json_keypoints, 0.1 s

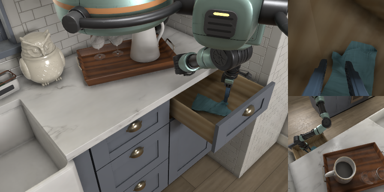R 452 10 779, -1 0 -100, -100 3 1, 34. Camera -714 -56 1695, 71 33 -63, 39 -92 -4
{"arm": {"points": [452.6, 9.7, 899.1, 478.8, 8.9, 779.0, 425.2, 10.5, 779.2]}}

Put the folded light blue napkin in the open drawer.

{"arm": {"points": [453.1, 10.9, 893.1, 479.6, 10.1, 773.0, 426.0, 11.6, 773.2]}}
